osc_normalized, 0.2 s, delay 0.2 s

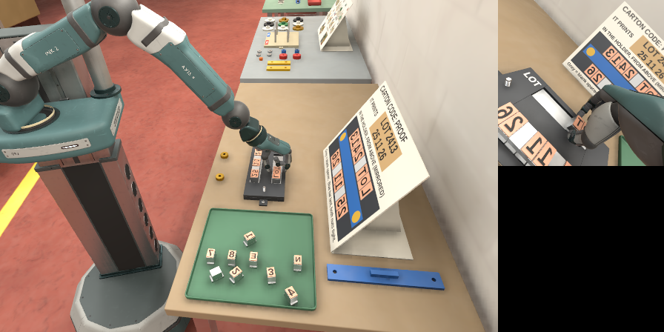R 156 652 39, -2 0 -100, 20 98 0, 17, tips 15 24 124, 15 69 125, 7 43 72. Base. Camera 884 461 671, -77 11 -63, 18 98 -5

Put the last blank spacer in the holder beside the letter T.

[0.128, -0.108, 0.078, 0.012, 0.033, -0.100, 0.72, 0.006, -0.004, 0.000, 0.000, 0.000, 0.000, 0.000, -0.001, 0.003, 0.000, 0.000, 0.000]
